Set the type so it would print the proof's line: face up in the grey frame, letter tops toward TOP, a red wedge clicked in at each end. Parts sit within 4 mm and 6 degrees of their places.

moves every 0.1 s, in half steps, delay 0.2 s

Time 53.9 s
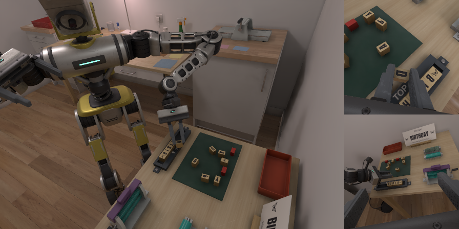C540 R407562364586546479468515406110e310586361 L490635377504571430401511505023e531577470

L487504540499552497500
L490512535497544497500
L492516525497534497500
L497510512
hold
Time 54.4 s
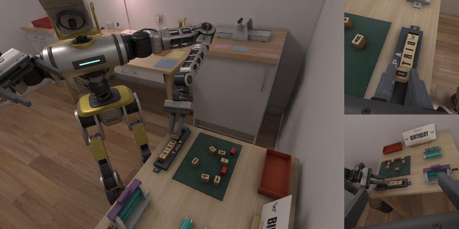C540 R407562364586546479468515406110e310586361 L487637387475570433413514547023e527575487

L500500500
hold
L500504500
L500516500
L500524500
L499520502
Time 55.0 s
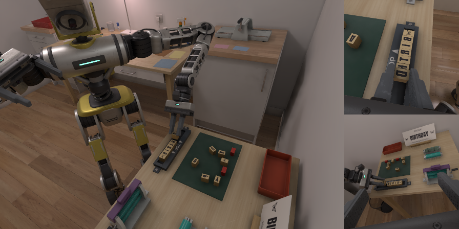C540 R407562364586546479468515406110e310586361 L487639388475570434414514548023e527576487

L497512501
L497508501
L497506501503500503500
L500508500509500515500
L502508496513500521500
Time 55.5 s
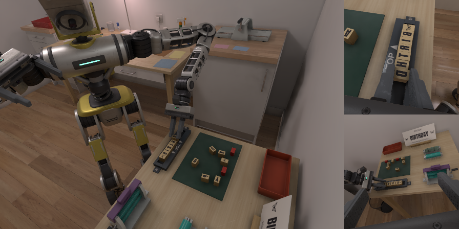C540 R407562364586546479468515406110e310586361 L486642388474571434413513548023e528576485

L502510494508500517500
L502508496
L501504498
hold
hold
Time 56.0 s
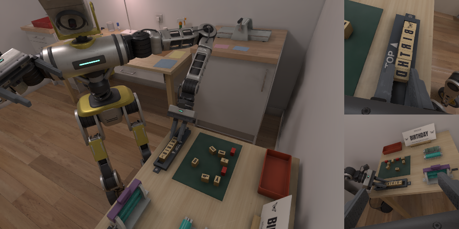C540 R407562364586546479468515406110e310586361 L487644387466571439413500549023e529576483

L500500500500500500510
L500500500500500500508
hold
L500486500
L500470500
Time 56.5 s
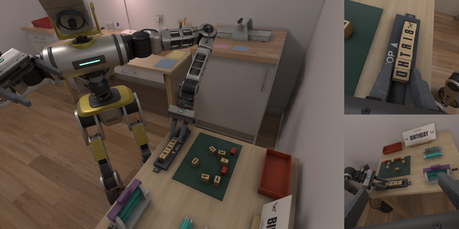C540 R407562363586546479468515406110e310586361 L487644387466571439413500549031e529576483

L506464492500488500500
L512466481502474501500
L516478472502462501500
L520488467500454500500
L522496468500452500500
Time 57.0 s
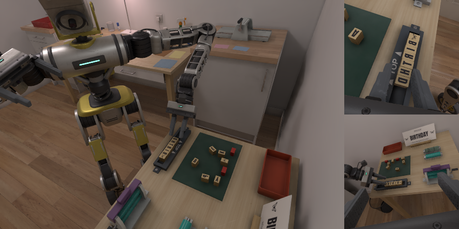C540 R407562364586546479468515406110e310586361 L489637383477572435406500533031e529575483

L527498462501442498500
L531498452500430500500e514506410
L535496448500424500500e509508388
L538498447500420500500e501512376
L536504450500420500500e486518370
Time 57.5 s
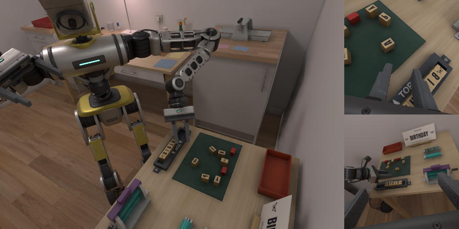C540 R407562364586546479468515406110e310586361 L496636372516572433403500477031e531577464

L536506452500422500500e476516377
L530512461500434500500
L521524472500450500500
L513522486500470500500
L504510495503488499500
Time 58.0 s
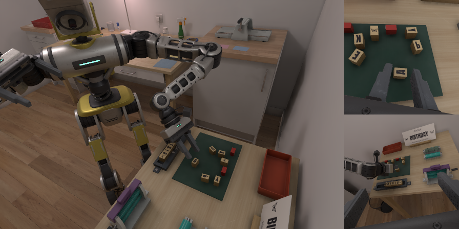C540 R407562363586546479468515406110e310586361 L505639360553572455435500424031e526582435

hold
L500500500500500500500
hold
hold
hold
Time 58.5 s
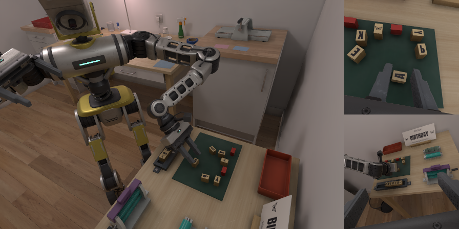C540 R407562364586546479468515406110e310586361 L505640360555572459440500420031e524583432

L500512500
L501524498
L500526500
L500518500
L500508500
hold
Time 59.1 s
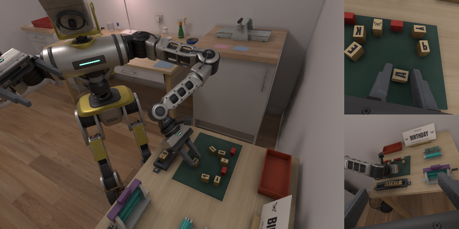C540 R407562363586546479468515406110e310586361 L505644360555572459440500420031e524586432

hold
L500500500500500500469
hold
hold
hold
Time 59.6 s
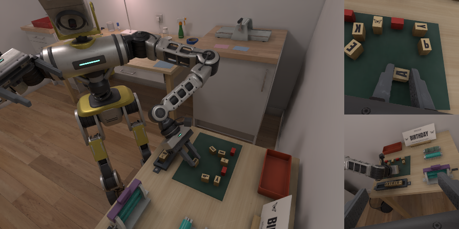C540 R407562364586546479468515406110e310586361 L505645359555572458440500420023e524586432

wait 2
L500474500
L499450502500502500500
L495450511501514498500
L489466521503532499500
L482480538503552497500e528476577
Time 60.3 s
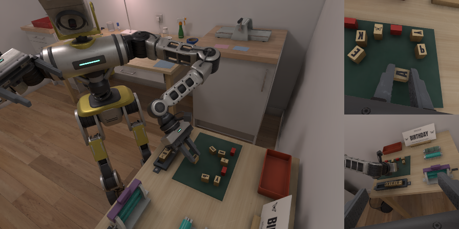C540 R407562363586546479468515406110e310586361 L505637360554572456436501423023e525582434

L474492550504568495500e530474604
L469498557502576494500
L467498558502578494500
L465500561503580493500
L467502562501578494500
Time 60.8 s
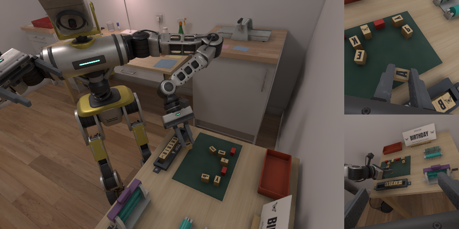C540 R407562364586546479468515406110e310586361 L498634374523572435404507474023e531577462

L473502554498570495500
L476502546498562495500
L478504541500556496500
L481512535500546496500
L487516525497534497500
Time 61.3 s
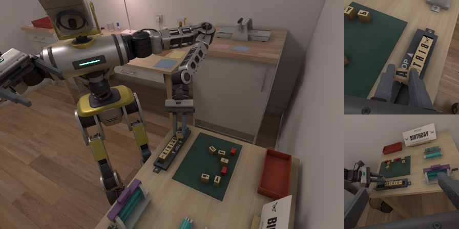C540 R407562364586546479468515406110e310586361 L490635388484572432407512535023e527575489

L495512513499518497500
hold
L498500499
hold
L500504500
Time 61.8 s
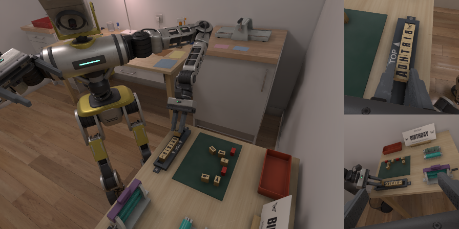C540 R407562363586546479468515406110e310586361 L489637391475572435414514549023e525575492

L499516502
L499524502
L500520500
L500512500
L496506500
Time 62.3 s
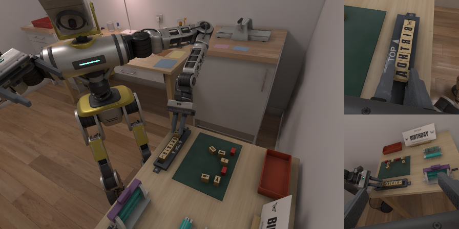C540 R407562363586546479468515406110e310586361 L489641391475572435414514549023e526575490

L496506500502500505500
L500508500509500515500
L503510497511500520500
L502510496509500515500
L500508496503500508500
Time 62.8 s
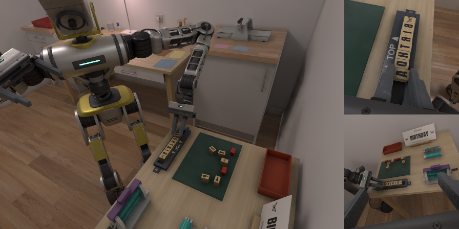C540 R408562363586546479468515406110e310586361 L488643391468572439413504549023e527575488

hold
hold
hold
L500500500500500500510
L500500500500500500508
hold
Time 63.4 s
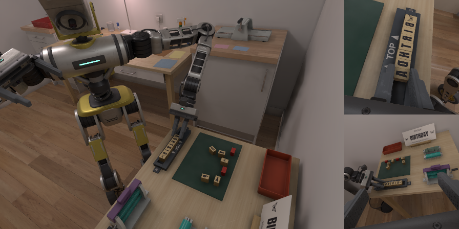C540 R407562364586546479468515406110e310586361 L488644391466572440413500549023e527576487

hold
L500494500
L500478500
L505466493501504498500
L513466479506516496500
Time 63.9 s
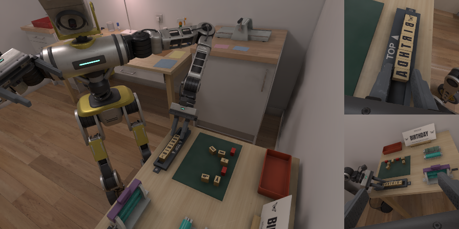C540 R407562363586546479468515406110e310586361 L488643391466572440413500549031e527575488

L525474461512532492500
L537486440517550486500e527492396
L545494426519562480500e524488362
L547496420518568477500e511488348
L547498420515570476500e492488346
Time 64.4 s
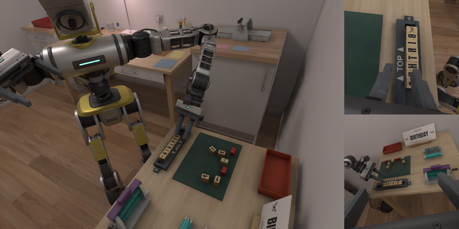C540 R407562364586546478468515406110e309586361 L495637381458581459431501572031e531574468

L550500419512570472500
L553504422508570471500
L555506423504570469500
L556510424501570468500
L556512424496568468500
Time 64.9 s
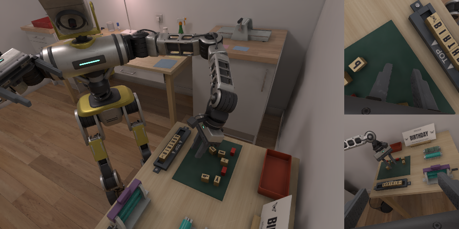C540 R407562363586546478468515406110e310586361 L508636359465593496489500599031e524572429

L553516431493560471500
L542524446492546477500
L529528467494532484500
L519520486
hold
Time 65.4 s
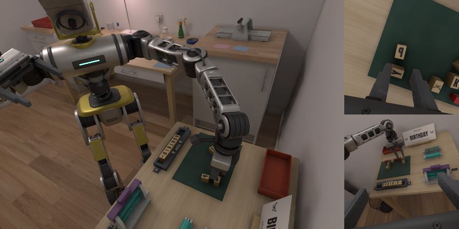C540 R407562363586546478468515406110e310586361 L520640341488599505541500591031e507576407

L504502500
L502500501501500498500
hold
L500504500
L500516500
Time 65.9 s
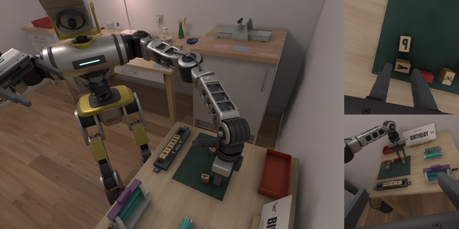C540 R407562363586546479468515406110e310586361 L521641340491599505545500589031e506576406

L500526500
L500524500
L500516500
hold
hold
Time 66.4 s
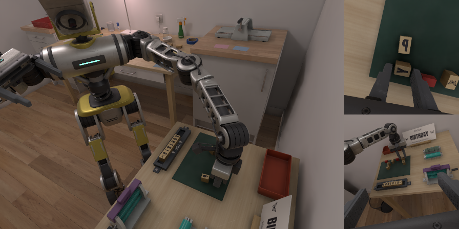C540 R407562363586546479468515406110e310586361 L521646340491599505545500589031e505579406

L500500500500500500469
hold
hold
hold
hold
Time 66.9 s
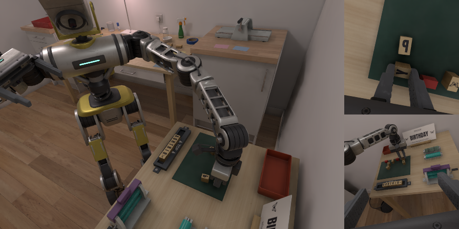C540 R407562364586546479468515406110e310586361 L521646340491599505545500589023e505579406

hold
L500474500
L499450502500498500500
L491450516497486501500
L481466533497474501500
L472480551497460501500e563464572
L464490563497452501500
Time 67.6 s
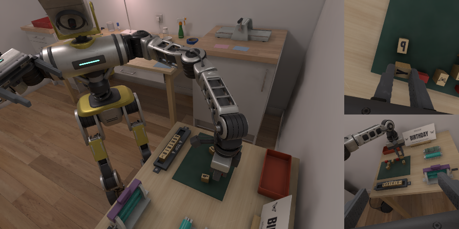C540 R407562363586546479468515406110e310586361 L520637344491600503536501593023e513572413

L456496573495444502500
L453498580495436502500
L450500587495432502500
L449500589496430500500
L449500589494430498500
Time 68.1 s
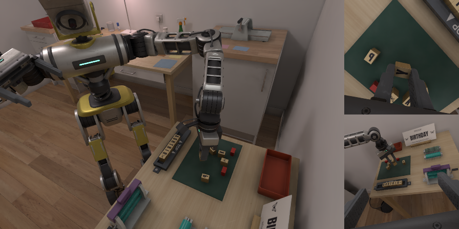C540 R407562364586546479468515406110e310586361 L509636364491599492482506598023e527566438

L452500588494430498500
L452502588496430498500e510498563
L454504587497432497500e505498550
L461508575497442497500
L471514557499454497500
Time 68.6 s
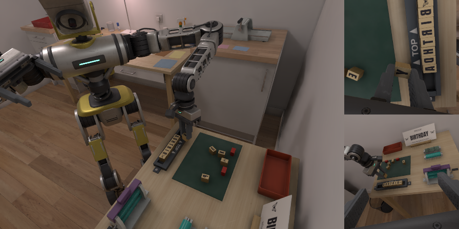C540 R407562364586546479468515406110e309586361 L495637390504599483424513563023e531566457

L482514536501470498500
L491508516
hold
hold
hold
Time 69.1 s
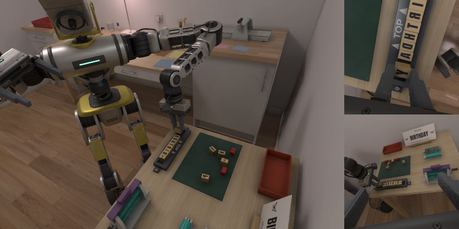C540 R407562364586546479468515406110e310586361 L492639396508598484414514549023e531567460

L501514498
L501526498
L500524500
L500514500
L497508501
L496504500501500503500
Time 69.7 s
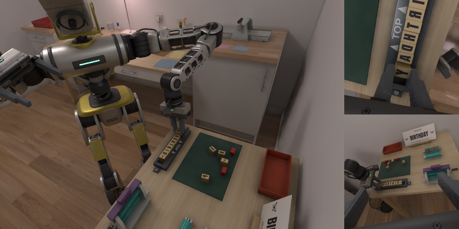C540 R407562364586546479468515406110e310586361 L492643396507598484414514549023e531569459

L497506501508500512500
L501508498512500523500
L501512498509500519500
L499510497503500508500
L499506497
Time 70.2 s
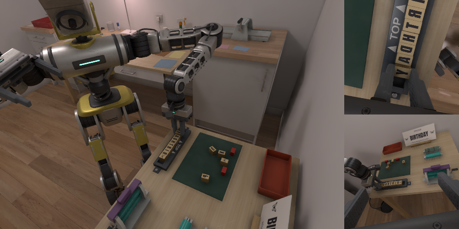C540 R408562363586546479468515406110e310586361 L491645396497599490413502549023e531569459

hold
hold
hold
L500500500502500501510
L500500500502500501508
hold
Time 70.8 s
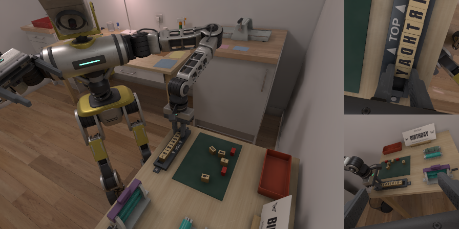C540 R407562364586546479468515406110e310586361 L491646395495599491413501549023e531570458

hold
L500490500
L500474500
L508464492495500502500
L522464479490500504500
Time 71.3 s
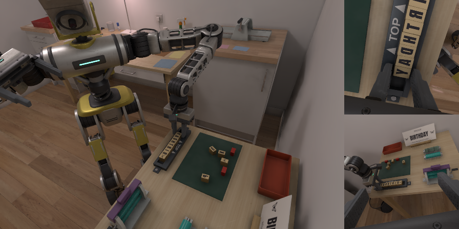C540 R407562363586546479468515406110e310586361 L491644395495600491413500549031e531569459

L541470461483498510500
L556482446476498516500
L568492433469498517500
L574496429467500516500e499506517
L576496430467500516500e499502506
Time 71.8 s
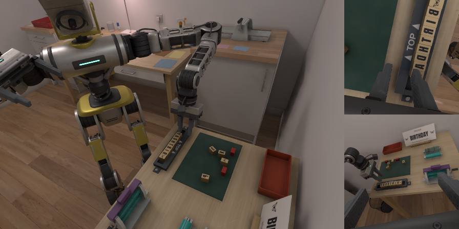C540 R407562364586546479468515406110e310586361 L501637386486596476413499548031e531570467

L576496430466498518500
L574500429466498518500
L573502431467498516500
L565510441470498513500
L547520455476500509500
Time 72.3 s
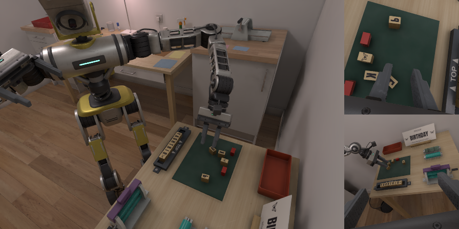C540 R407562364586546479468515406110e310586361 L521636367471581448412499548031e531573464

L529522473485500504500
L511512489
hold
L498498499500500500500
hold
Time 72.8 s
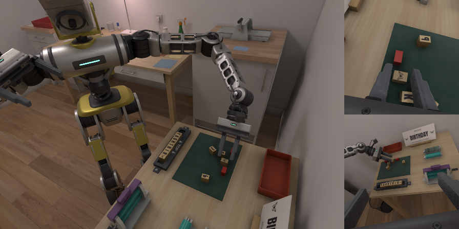C540 R407562364586546479468515406110e310586361 L530640358467570437412501547031e531578459

L498506499
L496518498
L498526499499502502500
L500522500
L500514500
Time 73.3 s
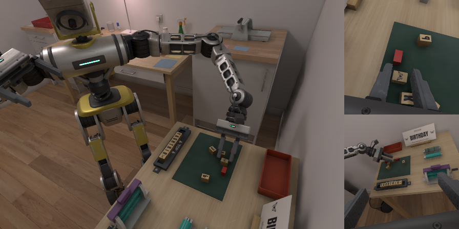C540 R407562364586546479468515406110e310586361 L530643358466570437412500548031e531579458

hold
hold
L499500502501500498469
hold
L500500500
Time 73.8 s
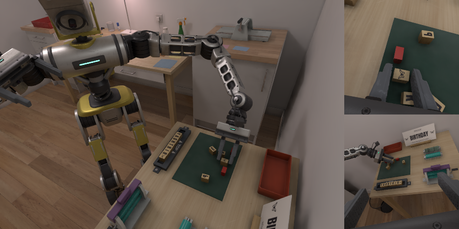C540 R407562364586546479468515406110e310586361 L530645358466570437412500548023e531580458

hold
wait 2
L500474500
L497450501
L485450515
L471466531498500499500
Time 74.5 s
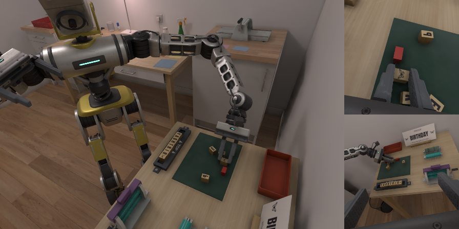C540 R408562363586546479468515406110e310586361 L530641358466570437412501548023e531578459

L455480550497500497500
L439490565496502494500
L429496574496502494500
L428498576498502495500
L427500575498502495500
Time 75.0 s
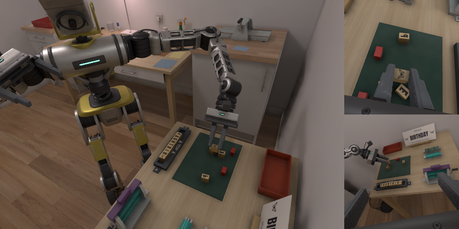C540 R407562364586546479468515406110e310586361 L518634370469570436412505548023e530575477

L427502575496502494500
L429502574496502494500
Re500500500 L433506571498502495500e469502567
L446512555498502495500e474502552
L462516538e482502532
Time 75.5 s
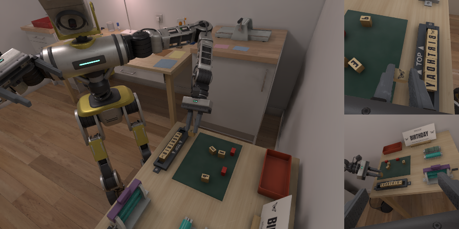C540 R407562364586546479468515406110e310586361 L498635393473570434413512548023e523575497

L480514522
hold
hold
hold
L498512499
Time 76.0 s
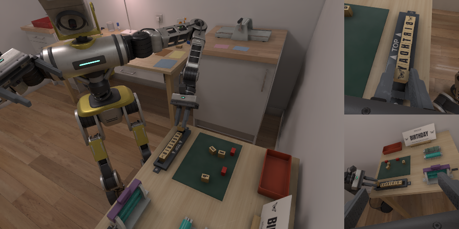C540 R407562364586546479468515406110e310586361 L492637398473570433414514549023e520575502

L497524501
L499522502
L499516502
L497508501
L497504501
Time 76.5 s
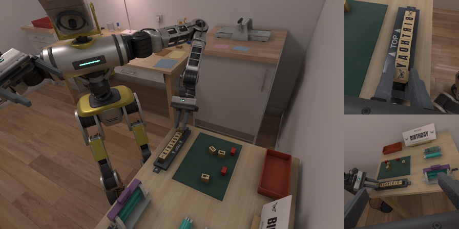C540 R407562364586546479468515406110e310586361 L492641398473570433414514549023e521575500

L500506500506500511500
L501510498513500521500
L500514496512500518500
L497512497504500510500
L498508499
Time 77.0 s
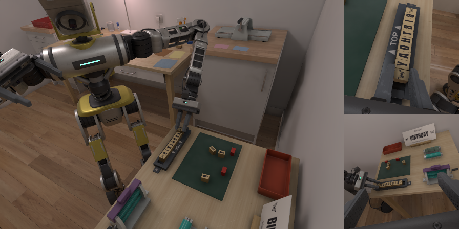C540 R408562363586546479468515406110e310586361 L492644398466570438413501549023e523575497

L500504500502500501500
hold
hold
L498500499500500500510
L498500499500500500508
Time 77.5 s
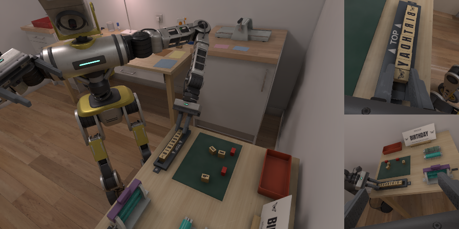C540 R407562363586546479468515406110e310586361 L492644397465570438413500549023e523575496

hold
hold
L502496501
L500482500
L503468499500498500500
L515464491500486500500
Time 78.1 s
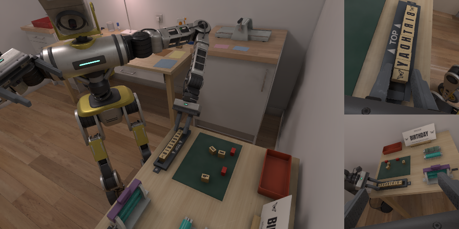C540 R407562363586546479468515406110e310586361 L492644398465570438413500549031e523575497

L529468482500472500500
L547480472500458500500
L558490466500448500500
L561496463500442500500
L563498464500440500500
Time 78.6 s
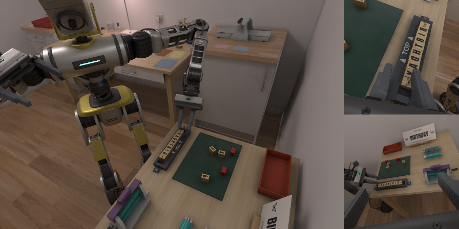C540 R407562364586546479468515406110e310586361 L500636393481571432404500527031e523575498

L568498462500438500500
L576498459500432500500
L579500458500428500500
L580500456498426499500e528494403
L579502458500426500500e520490391
